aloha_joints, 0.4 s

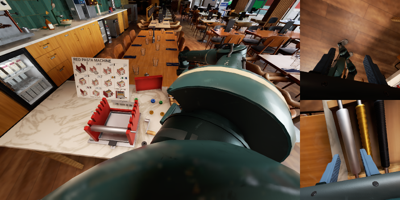R joints 93 95 -116 62 -88 74 -68, 235 -733 101, -14 -8 -99, -59 81 2, 43. L joints 103 105 -89 130 -83 103 -99, 262 422 261, 0 -1 -100, 82 -58 0, 61. Torso joints 490. Base. Head -55 46. Camera 75 -66 569, 40 -57 -72, -82 -57 0
[1.804, 1.833, -1.556, 2.270, -1.447, 1.791, -1.733, 0.56, 1.630, 1.655, -2.026, 1.081, -1.532, 1.295, -1.190, 0.39, 0.490, 0.000, 0.000, 0.000, -0.961, 0.804]

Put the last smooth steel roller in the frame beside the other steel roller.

[1.803, 1.832, -1.556, 2.269, -1.447, 1.791, -1.733, 0.56, 1.547, 1.617, -2.126, 1.030, -1.402, 1.125, -1.227, 0.36, 0.490, 0.000, 0.000, 0.000, -0.959, 0.804]
